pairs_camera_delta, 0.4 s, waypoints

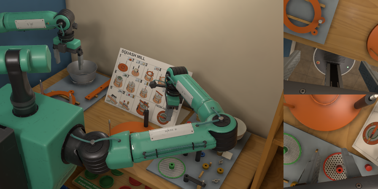R 116 90 1499, -13 81 57, -4 -58 81, 39. L -322 -137 1508, -3 81 58, 91 27 -33, 110. Base. Camera 1108, 3 -81 -58

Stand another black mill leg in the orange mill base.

R: position x=+90 y=+68 z=-58 rotation rx=+0.3 ry=-7.0 rz=+2.2 | L: position x=+0 y=+0 z=+0
